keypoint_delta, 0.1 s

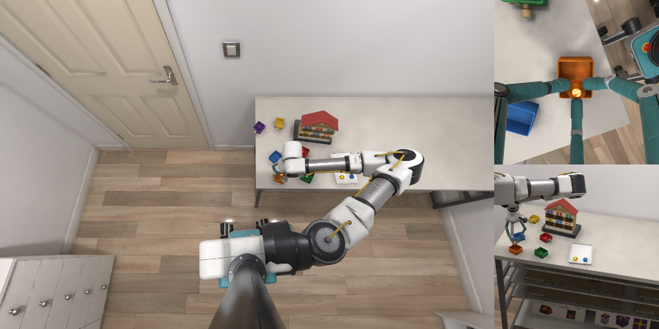R 178 1083 360, 0 100 0, -81 0 -58, 18, tips 0 -15 198, 13 7 199, -14 8 199. Base. Camera 1152, 0 93 36, 100 0 0

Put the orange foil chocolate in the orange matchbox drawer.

R500524501490500492514501509t500504499i491496497m508495498 B500500500
